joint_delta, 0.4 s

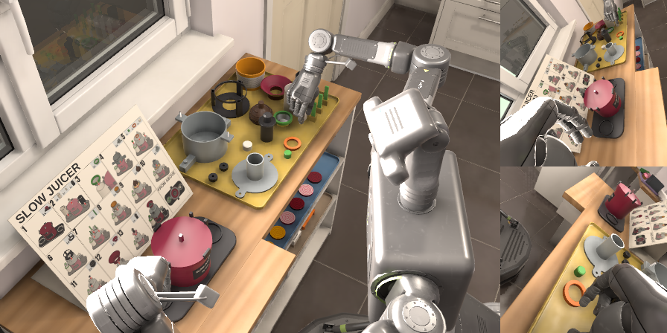R joints 97 112 -95 95 126 -83 -87, 250 -542 873, 0 0 -100, 40 91 0, 18, tips 15 24 125, 15 70 125, 7 44 74, -10 40 66, -22 39 60. L joints 102 49 -48 81 114 -107 -32, 461 259 1153, 0 0 -100, -20 98 0, 30, tips 15 -25 124, 24 -69 125, 6 -69 125, -10 -40 66, -21 -39 60. Torso joints 219. Base. Camera 261 667 1957, 8 -67 -74, -99 -13 0

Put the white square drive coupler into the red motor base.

R519513551443494471446500t500500500i500500500m500500500r500500501l500499500 L500500500500500500500501t500500500i500500500m501500500r500500501l500500500 B500500500
